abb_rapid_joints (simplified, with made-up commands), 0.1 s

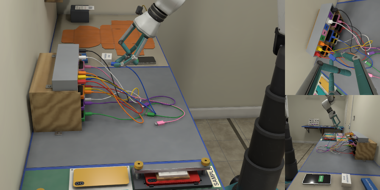R joints 88 47 -95 110 -129 88 97, 586 -234 1076, 49 -30 -82, -70 43 -57, 39, tips 0 53 154, 13 3 199, -12 2 199. Torso joints 518. Base. Camera 1068 762 1596, -44 -74 -50, -87 48 5
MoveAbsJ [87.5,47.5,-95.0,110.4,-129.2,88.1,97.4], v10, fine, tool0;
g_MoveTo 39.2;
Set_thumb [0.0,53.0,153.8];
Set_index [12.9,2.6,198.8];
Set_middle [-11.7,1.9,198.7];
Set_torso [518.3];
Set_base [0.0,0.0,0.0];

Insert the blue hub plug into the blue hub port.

MoveAbsJ [87.0,51.7,-95.6,109.5,-129.7,86.5,97.1], v200, fine, tool0;
g_MoveTo 23.9;
Set_index [-3.7,1.4,193.6];
Set_middle [4.8,0.8,193.5];
Set_base [0.1,0.1,0.0];
